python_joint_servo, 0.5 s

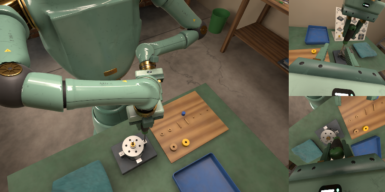R joints 97 7 -109 86 -108 85 -112, 435 12 232, -2 1 -100, 25 97 0, 33. L joints 30 47 -86 140 -13 -86 -77, 352 93 235, 89 -32 -33, -34 -94 -1, 52. Torso joints 436. Base. Camera 683 -125 820, -50 27 -82, 48 88 0
right.servo_j([1.694, 0.118, -1.904, 1.506, -1.891, 1.484, -1.958])
right.gripper.move(0.033)
left.servo_j([0.530, 0.815, -1.501, 2.443, -0.233, -1.495, -1.337])
left.gripper.move(0.052)
torso.move(0.436)
base.move(0.000, 0.000, 0.000)

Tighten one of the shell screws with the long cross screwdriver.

right.servo_j([1.626, 0.147, -1.827, 1.524, -2.009, 1.543, -0.859])
right.gripper.move(0.023)
left.servo_j([0.531, 0.816, -1.501, 2.443, -0.232, -1.494, -1.337])
